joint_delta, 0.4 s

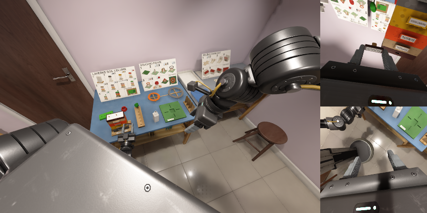R joints 108 9 -86 122 -68 12 -66, 373 34 482, -3 33 -94, 100 8 0, 74. L joints -28 0 1 96 36 22 13, 356 422 163, 83 55 8, -55 84 0, 49. Torso joints 928. Base. Head 28 50. Camera 118 36 840, 57 30 -77, 47 -88 0

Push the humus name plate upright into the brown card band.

L545472596394568674580499 B500500500
